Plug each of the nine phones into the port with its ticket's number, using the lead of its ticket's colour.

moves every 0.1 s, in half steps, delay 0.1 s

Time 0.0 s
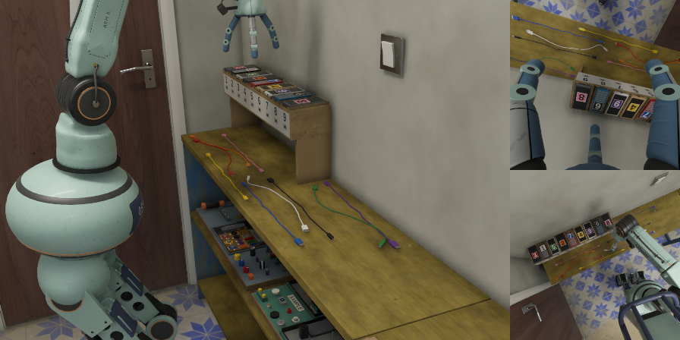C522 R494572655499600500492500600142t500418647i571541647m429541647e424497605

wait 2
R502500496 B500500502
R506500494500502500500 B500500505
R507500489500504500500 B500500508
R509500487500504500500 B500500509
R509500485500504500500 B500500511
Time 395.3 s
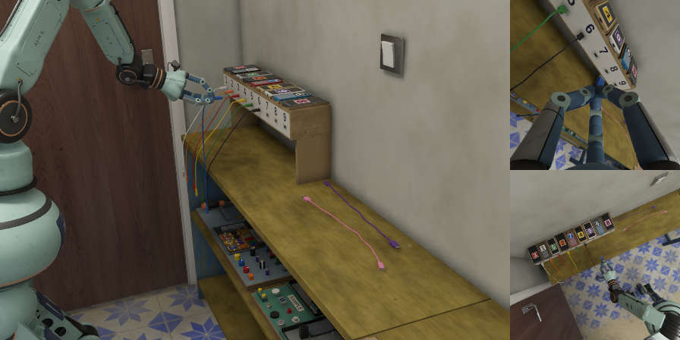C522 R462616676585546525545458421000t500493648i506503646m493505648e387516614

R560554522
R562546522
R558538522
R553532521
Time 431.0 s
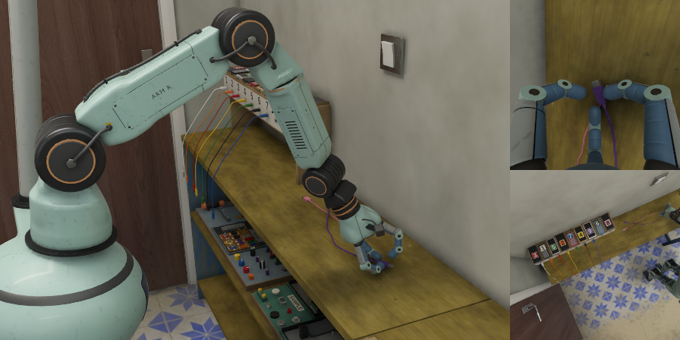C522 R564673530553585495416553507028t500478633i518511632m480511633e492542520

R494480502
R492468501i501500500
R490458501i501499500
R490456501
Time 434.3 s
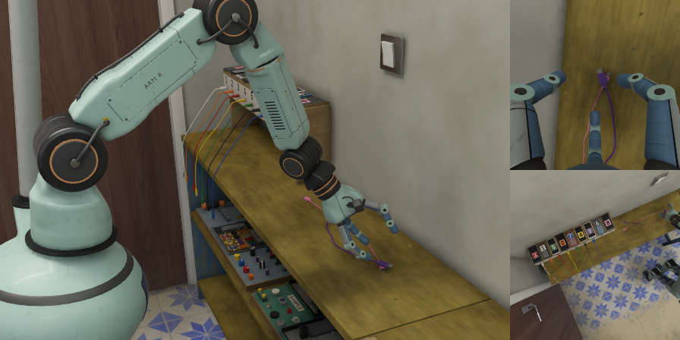C522 R557661532561578487422562507071t500450647i534520647m464520647e484533524

R490500503498502494500t500511500i489494500m511494500
R490500503497502492500t500512500i489494500m511494500
R490502503497502492500t500512500i490494500m511494500
R490502503497502492500t500513500i495497500m505497500
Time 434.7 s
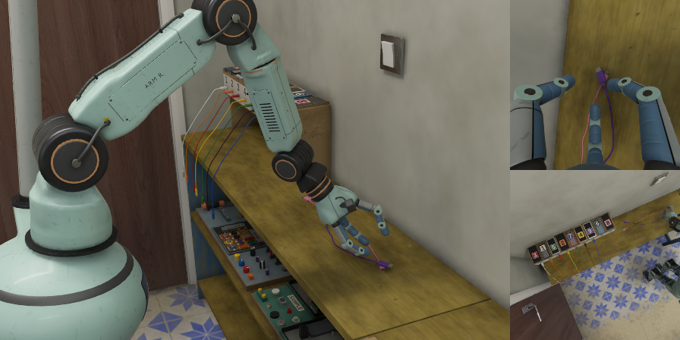C522 R555661532565574485426567507042t500464647i521512647m477513647e484533526

R492500503497502492500t500513500i496498500m505497500
R492500505499500492500i499499499m502499499
R490502503499500492500t500506497i490494495m511493495
R490502501500502494500t500504500i499500500m501499500
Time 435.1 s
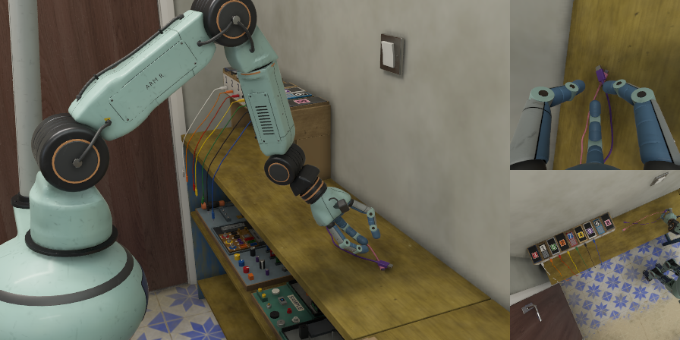C522 R553661533569570484430571507025t500477646i516509645m484510646e484534529

R490502503500502494500t500506498i494497497m506496497
R490502503499500492500t500511496i489493494m511494494
R490502503499500492500t500500501i504502502m497502502
R492500503501500492500m493504504
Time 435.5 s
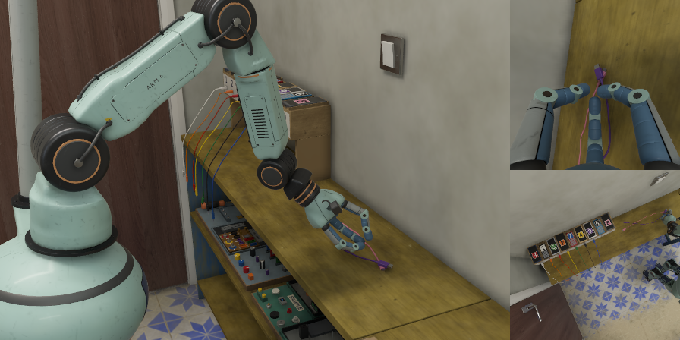C522 R551661533573566483434575507008t500485644i509505642m491505642e483536531

R492500503501500492500m491505504
R490502503501500492500
R490502503501500492500i501501500
R490500503501498492500
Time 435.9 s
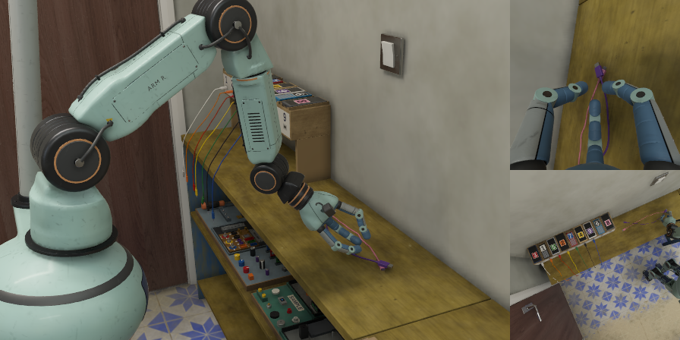C522 R549661534577562484438578508025t500480647i518510647m482510646e484537532

R492500503501498492500
R492502503501500492500
R492504503502500494500
R492504501502500494500
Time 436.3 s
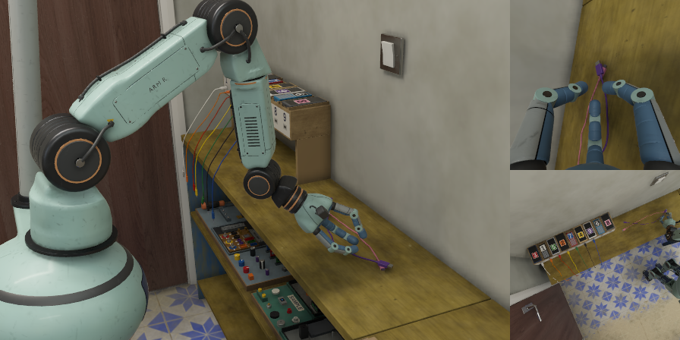C522 R547661535580558485443582509025t500480647i518510646m482510646e484539534

R494504500502500496500
R496506500502498498500
R498506500
R500506500
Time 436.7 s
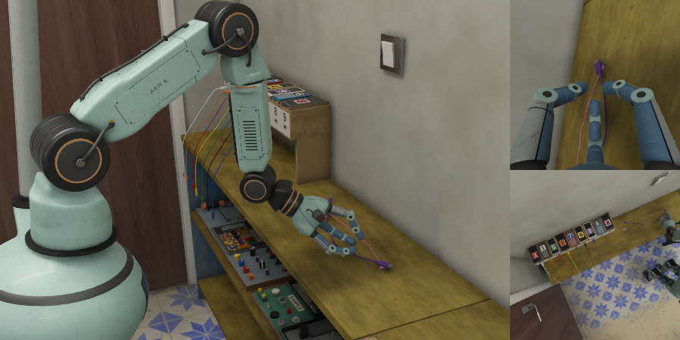C522 R547662535582556486445583509025t500480647i518510646m482510646e484541535

R500508500
R500508500
R500508500
R500508500
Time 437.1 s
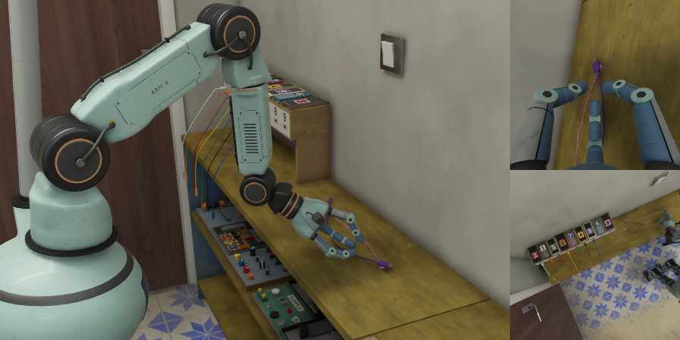C522 R547664535582556486445583509025t500480647i518510646m482510646e485542535

R500508500
R500506500
R500504500
R500504500
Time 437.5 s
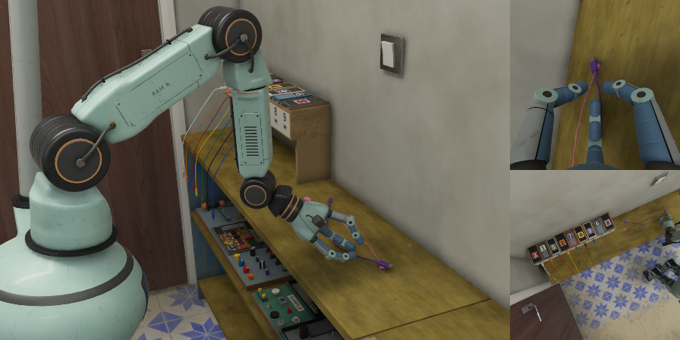C522 R546666535582556486444583509025t500480647i518510646m482510646e486543535

hold
hold
hold
R508502499500508498500
R516504499500516498500
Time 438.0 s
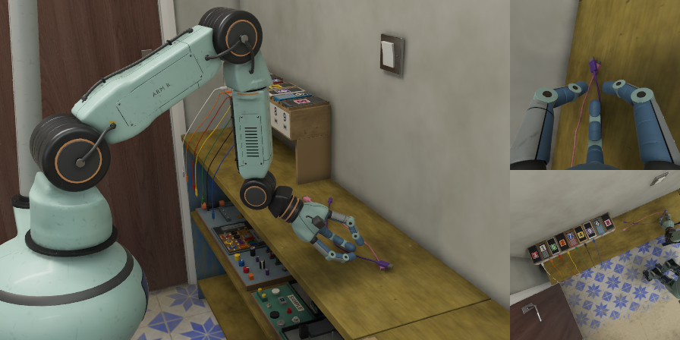C522 R547666534582556486445583509025t500480647i518510646m482510646e486544536

R524508498500526500500
R530510498500534502500
R532510498500536500500
R530512496500534500500
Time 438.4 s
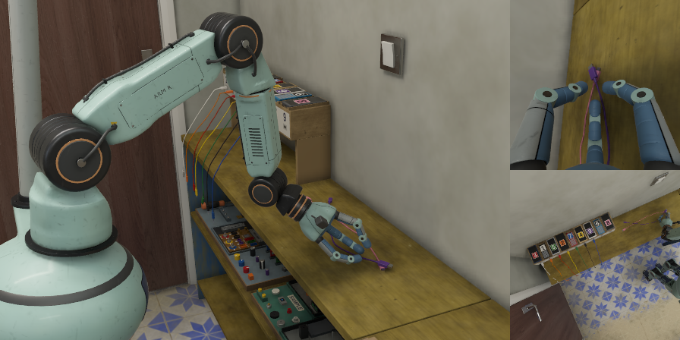C522 R552668534577556469448583521025t500480647i518510646m482510646e486549539

R526514496500524500500
R520514495500514500500
R514510495500506500500
R508508495
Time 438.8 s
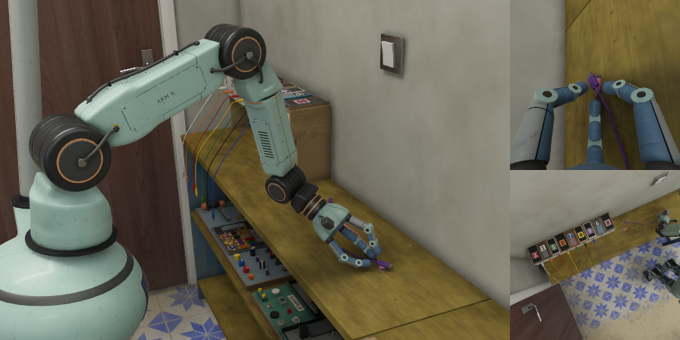C522 R557670532571556458452583528025t500480647i518510646m482510646e488554540

hold
hold
hold
hold
R504504500t500506500i496498500m504498500
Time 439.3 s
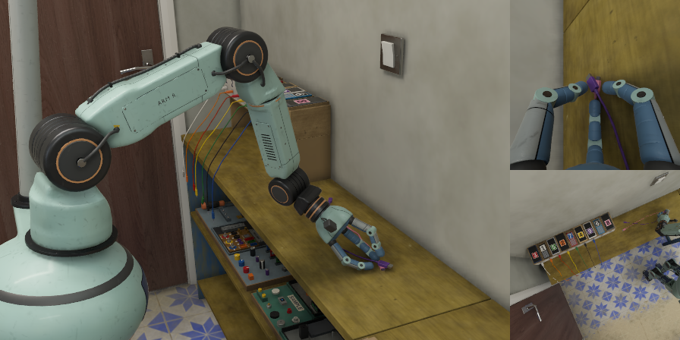C522 R558671532571556458452583529025t500480647i518510646m482510646e488554540

R508506499
R506506500t500506500i496498500m504498500
R502506500t500506500i496498500m504498500
R500506500t500506499i496498500m504498500
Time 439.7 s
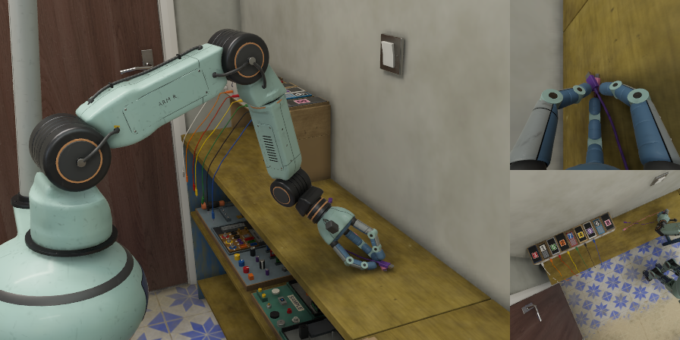C522 R559672532571556458452583529013t500487647i513507646m487507646e489555540

R500506500t500506499i496499500m504499500
Rt500505500i496499500m504499500
Rt500504500i496499500m504499500
Rt500499500i495499500m504499500
